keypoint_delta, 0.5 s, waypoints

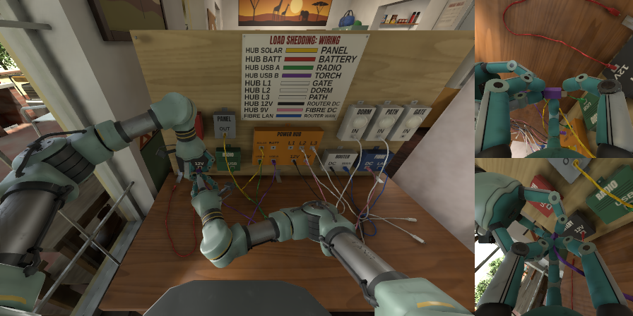R -129 384 407, -37 -8 93, 13 98 14, 1, tips 0 -9 146, 8 5 145, -7 4 145. L -144 387 434, 7 100 1, -77 4 63, 31, tips 0 24 133, 21 -11 132, -21 -12 133. Base. Head 0 36. Camera 608, 0 59 81, 100 0 0

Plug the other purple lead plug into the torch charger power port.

R500500500500504500499495499t500510495i488493493m510494494 L494489509496500502503500496t500500500i500499500m500500500 B500500500
